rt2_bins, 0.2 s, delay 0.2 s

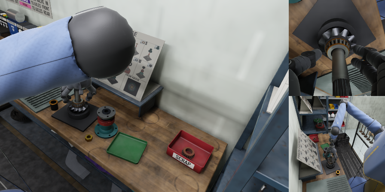R 552 129 108, -5 29 -95, -100 2 6, 65, tips 0 -44 176, 15 44 178, -15 43 178. Base. Camera 528 -716 744, 33 74 -59, 94 -33 11

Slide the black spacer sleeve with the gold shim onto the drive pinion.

0 128 128 167 128 128 128 168 128 129 128 128 127 128 128 127 128 128 128 128
